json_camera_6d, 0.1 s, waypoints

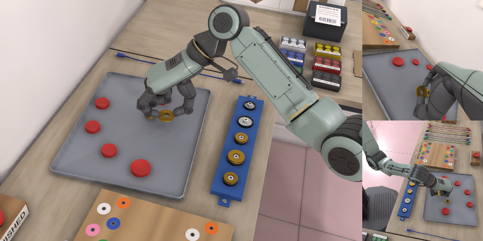R -36 -12 939, -6 72 69, -99 6 -15, 16, tips 23 31 129, 23 80 131, 8 52 78, -13 50 70. Camera 681, 5 -72 -69
{"arm": {"position": [-0.036, -0.012, 0.939], "rotation": [0.146, 0.693, -0.706, -0.987, 0.057, -0.148], "gripper": 0.016, "thumb": [0.023, 0.031, 0.129], "index": [0.023, 0.080, 0.131], "middle": [0.008, 0.052, 0.078], "ring": [-0.013, 0.050, 0.070]}}

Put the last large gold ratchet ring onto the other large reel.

{"arm": {"position": [0.011, -0.013, 0.944], "rotation": [0.164, 0.690, -0.705, -0.985, 0.075, -0.156], "gripper": 0.002, "thumb": [0.023, 0.037, 0.126], "index": [0.024, 0.072, 0.128], "middle": [0.008, 0.053, 0.076], "ring": [-0.013, 0.051, 0.068]}}
